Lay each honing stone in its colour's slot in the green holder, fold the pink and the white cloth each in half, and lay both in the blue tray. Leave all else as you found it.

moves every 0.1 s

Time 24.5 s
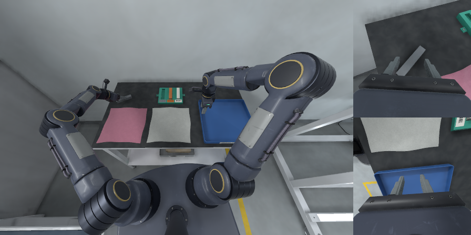C556 R541648363500600500501500600042e568544304 L394670412529574560590500456067e392597305

L502517502500500500460
L501510501500500500460
L501503500500500500460
hold
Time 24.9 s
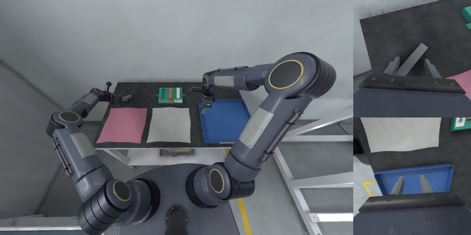C556 R541648363500600500501500600042e568544304 L394675413529574560590500456066e392601307

hold
L501499498500500500460
L501500498500500500461
hold
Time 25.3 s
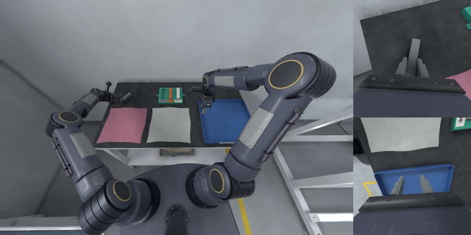C556 R541648363500600500501500600042e568544304 L394675413529574560590500456027e392601306

hold
hold
L501496500
L501484500
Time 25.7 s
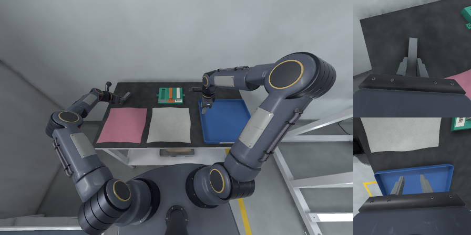C556 R541648363500600500501500600042e568544304 L394675413529575560590500456024e392601306

L503470500
L519465501501497500500
L537469504501494499500
L551480506502492499500
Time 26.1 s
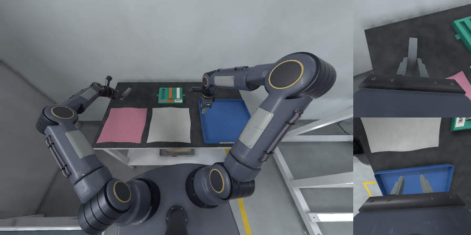C556 R541648363500600500501500600042e568544304 L402663414527574562592500460024e395589305

L556491507502491500500
L558497507501490500500
L558498507501490499500
L558499506502490499500
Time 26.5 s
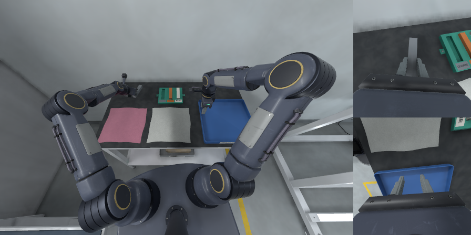C556 R541648363500600500501500600042e568544304 L426661417518572566597500474024e411577311

L557499506502490500500
L558498506501490500500
L557499507501490500500
L558500507502490500500
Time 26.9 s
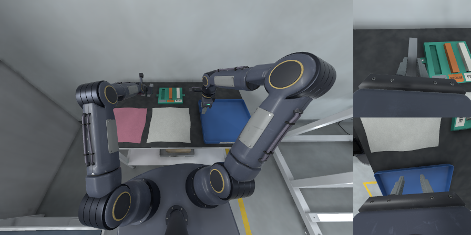C556 R541648363500600500501500600042e568544304 L448661420510571569599500487024e441572317

L554500506502491500500
L546502504502492500500
L533507503501494500500
L519515501501497500500
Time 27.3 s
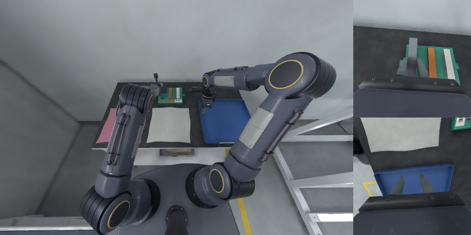C556 R541648363500600500501500600042e567544304 L470663423500570572600500500024e469577317

L507519500
L501513499
hold
hold
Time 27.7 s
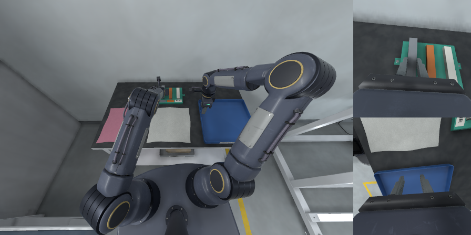C556 R541648363500600500501500600042e567544304 L472668423499569572600500501024e472581318

hold
hold
L499501498
L499503497
L499505497
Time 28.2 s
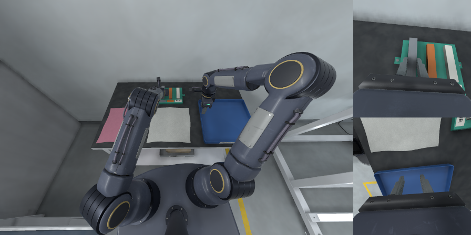C556 R541648363500600500501500600042e568544304 L472670423499569572600500501024e472581318

L499504498
L500502497
L500500495500500500500
L500500496498500500500
